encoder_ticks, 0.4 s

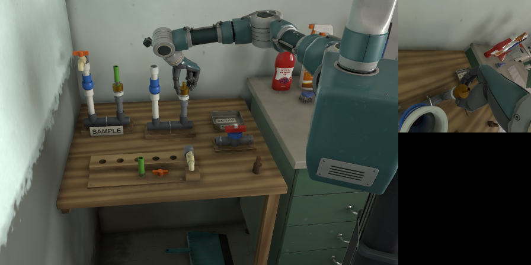R joints 89 52 -99 74 68 -108 134, 554 -424 187, -3 2 -100, -42 -91 -1, 37, tips 16 18 125, 24 70 125, 6 71 125, -10 43 56, -22 42 51. Torso joints 744. Base. Camera 131 734 793, 25 -80 -54, -95 -32 3
3062,2639,921,2885,2820,817,3569,37,16,18,125,24,70,125,6,71,125,-10,43,56,-22,42,51,744,0,0,2048

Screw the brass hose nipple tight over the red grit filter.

3092,2792,882,3129,2653,1069,3185,41,15,18,125,24,74,125,6,74,125,-10,41,62,-22,39,59,745,0,0,2048
